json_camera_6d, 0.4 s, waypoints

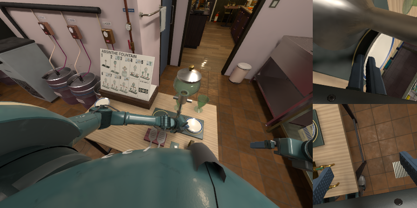R 423 172 379, 11 37 92, 94 26 -22, 110. L 195 148 678, 73 25 64, 61 -66 -44, 6. Base. Head 20 49. Camera 642, 0 -66 -75
{"right": {"position": [0.423, 0.172, 0.379], "rotation": [0.319, -0.890, 0.325, 0.941, 0.258, -0.217], "gripper": 0.110}, "left": {"position": [0.195, 0.148, 0.678], "rotation": [-0.310, -0.707, 0.636, 0.611, -0.660, -0.437], "gripper": 0.006}, "base": [0.000, 0.000, 0.000], "head": [0.356, 0.850]}

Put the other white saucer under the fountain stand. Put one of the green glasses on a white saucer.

{"right": {"position": [0.424, 0.173, 0.379], "rotation": [0.319, -0.890, 0.325, 0.941, 0.258, -0.217], "gripper": 0.110}, "left": {"position": [0.195, 0.149, 0.678], "rotation": [-0.309, -0.709, 0.634, 0.638, -0.649, -0.415], "gripper": 0.014}, "base": [0.000, 0.000, 0.000], "head": [0.356, 0.850]}
